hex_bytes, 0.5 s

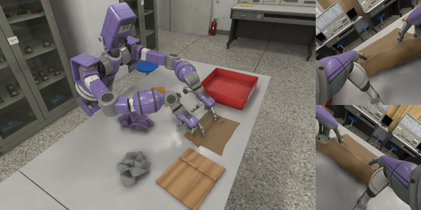R 142 728 761, 4 100 3, 85 -2 -53, 91, tips 21 -30 115, 29 111 121, 5 41 64, -10 38 59. L 242 729 898, -1 100 -5, -85 2 53, 90, tips 21 30 114, 29 -110 121, 6 -41 64, -10 -38 58. Base. Camera 1543, -2 59 81, 100 4 0

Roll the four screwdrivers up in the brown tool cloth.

7F96B27F781E8067E70F88008008008008008008008008008008008008029778017F580C7FD115800800800800800800800800800800800800800800800
